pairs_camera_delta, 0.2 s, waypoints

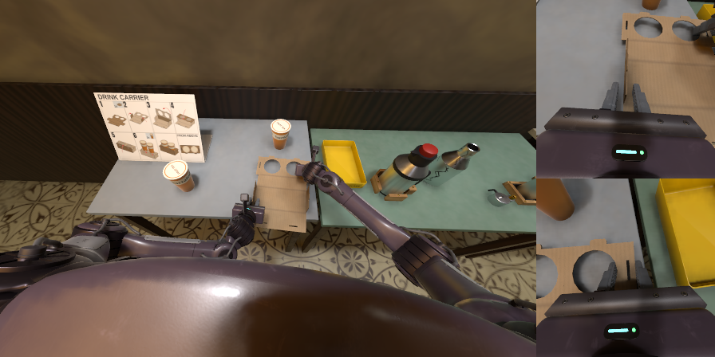R 176 -43 845, 8 -12 99, 99 9 -6, 32. L -59 93 747, 11 -34 93, 99 12 -7, 24. Base. Camera 709, 0 -54 -84

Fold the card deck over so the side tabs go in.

R: position x=-1 y=+0 z=+0 rotation rx=+0.1 ry=+0.0 rz=+0.0 grip=-4 | L: position x=+1 y=+19 z=-13 rotation rx=-2.9 ry=+2.7 rz=+5.2 | base forward=+0 left=+0 turn_left=+0.0
